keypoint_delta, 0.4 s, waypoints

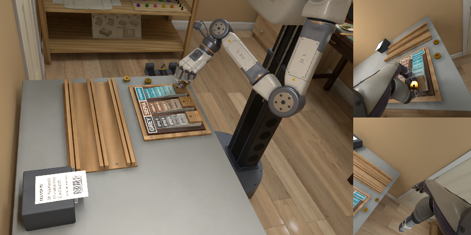R -47 373 1086, 0 100 0, -95 0 -30, 96, tips 15 -12 123, 21 106 124, 4 106 125, -13 107 122, -28 104 102. L 144 676 941, 0 100 0, 80 0 60, 18, tips 15 -28 124, 24 -62 126, 7 -61 125, -10 -42 56, -22 -41 51. Camera 731, 11 67 74, 99 -17 0

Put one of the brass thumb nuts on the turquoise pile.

R500500500 L500504499489500494511500510t501485496i499508498m499507497r500501501l500500500
